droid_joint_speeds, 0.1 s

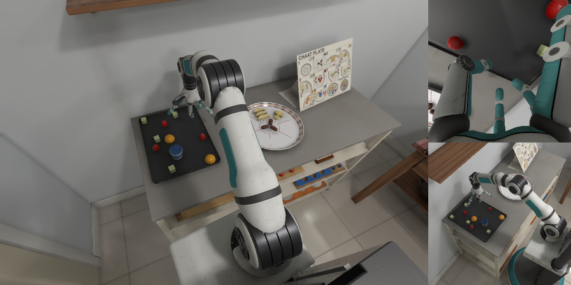R joints 6 53 66 0 61 24, 735 -73 931, 0 -1 -100, 87 -50 0, 55, tips 0 -36 147, 113 -37 129, 20 28 147, -21 29 146, -108 -35 133. Torso joints 700. Base. Camera 11 154 1639, 55 -26 -79, -43 -90 0

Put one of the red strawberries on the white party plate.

[-0.33, 0.21, -0.39, 0.00, 0.18, 0.32, 0.65, 0.000, 0.000, 0.000, 0.000, 0.000, 0.000, 0.000, 0.000, 0.000, 0.000, 0.000, 0.000, 0.000, 0.000, 0.000, 0.000, 0.000, 0.000, 0.00]
